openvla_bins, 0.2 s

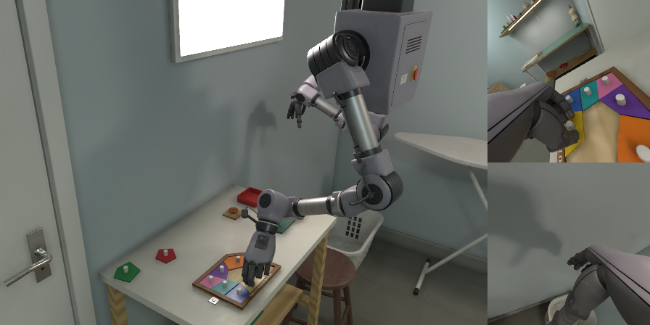R 233 -189 1897, -8 90 43, -24 -44 87, 96, tips 15 -12 123, 26 105 124, 5 106 125, -16 106 122, -40 102 103. L 23 333 1209, -6 92 39, 34 -35 87, 21, tips 15 -29 124, 22 -65 125, 5 -64 125, -11 -40 65, -27 -37 59. Base. Camera 1671, 2 -91 -41

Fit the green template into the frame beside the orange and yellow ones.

128 128 128 128 128 128 255 128 128 128 128 128 128 128 128 128 128 128 128 128 128 128 128 128 128 128 128 128 61 128 129 128 128 127 128 128 127 128 128 128 128 128 128 128 128 128 128
